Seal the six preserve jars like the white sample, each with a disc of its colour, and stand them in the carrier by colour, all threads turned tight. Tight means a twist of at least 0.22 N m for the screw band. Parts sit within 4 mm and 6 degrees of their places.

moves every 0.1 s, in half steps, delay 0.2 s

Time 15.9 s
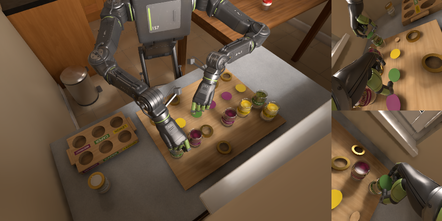C556 R502675327500600501567500426028t517518607i516578608m506544565r490541558l478541553e430632397 L527685375500600500547500588037t515489613i515417614m506457574r490460566l479461560e596642446

hold
hold
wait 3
R497498503
hold
Rt499502500i501495499
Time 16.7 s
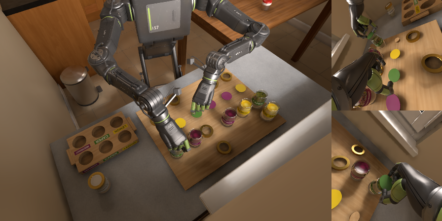C556 R502676327500600500567500426028t517518607i516578608m506544565r490541558l478541553e430632397 L527685375500600500547500588037t515489613i515417614m506457574r490460566l479461560e596642446

hold
hold
R498506504 L500514503
R497514503 L500530500
R497518503e504504499 L501540499
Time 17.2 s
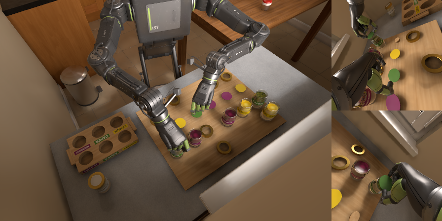C556 R502676327500600500567500426029t516517607i516577608m506544565r490541558l478541553e429632397 L527686375500600500547500588037t515489613i515417614m506457574r490460566l479461560e596643447

R500516503 L500542500
R500510503 L500538503
R500506503 L500528503
R500502503 L500516503
L499508501
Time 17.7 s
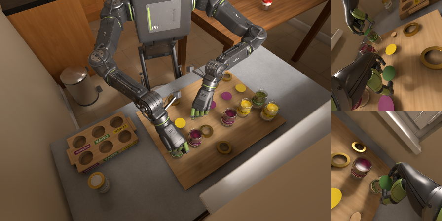C556 R502680327500600500567500426029t516517607i516577608m506544565r490541558l478541553e429634397 L528697374500600500547500588037t515489613i515417614m506457574r490460566l479461560e595648448

hold
hold
R497500503i500497499 Lt501496495i501505493
Rt500501500i500499500 Lt501495494
Rt500499500i500501500 Lt501495495i501504495
Rt499496502i499503503 Lt500496497i500504499
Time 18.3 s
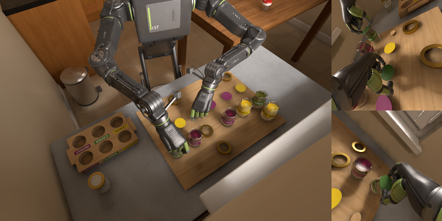C556 R502680327500600500567500426029t516517607i516577608m506544565r490541558l478541553e429634397 L528698374500600500547500588033t516487610i516421610m506457574r490460566l479461560e595649448

Rt499495504i500504505 Lt500499499i500501499r500500499
Rt499495505i499505507m500499504r500500502l500498502 Lt500497499i500503499m500500498r500500498l500500498
Rt500498503m500500506l500498503 Lm500500497r500500497
Rt500499502i499501501m500500506r500499506l500499502 Lt500496499i501504499m500500497r500500497l501500497
Rm500500504l501500502 Lm500500497r500500497
